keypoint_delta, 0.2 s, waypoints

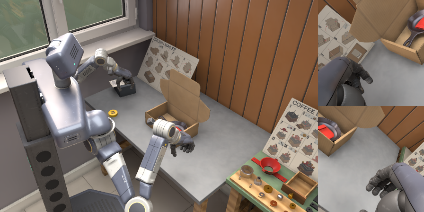R 94 993 967, 0 100 0, 70 0 71, 35, tips 15 22 124, 21 71 126, 4 72 126, -13 72 122, -27 75 109. L -177 996 1451, 0 100 0, -95 0 -30, 31, tips 15 -15 125, 15 -79 126, 7 -43 74, -10 -40 66, -21 -39 59. Base. Camera 1175, 0 61 79, 100 -1 0

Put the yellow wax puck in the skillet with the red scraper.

R500500500503500503496500497t499500500m500500500r500500500l500500500 L475495515503501504495501498t500499500i500500500m500500500r500500500l500500500 B500500500
